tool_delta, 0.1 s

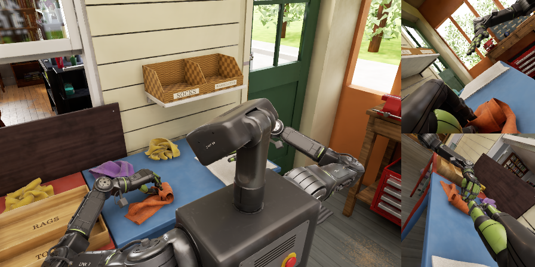R 134 645 934, -31 95 -7, -94 -32 -15, 30, tips 55 104 74, 27 143 96, 4 153 102, -18 145 98, -40 123 86. L -178 693 858, 49 79 37, -64 61 -46, 1, tips 14 -34 124, 20 -51 126, 2 -50 127, -12 -48 121, -28 -50 109. Base. Camera 1536, -1 46 89, 100 2 0

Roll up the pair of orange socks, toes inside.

R500500500500500500501i500500500m500500500r500500500 L500502499500500500508t501503500i501490500m502487499r500487500l499486501 B500500500
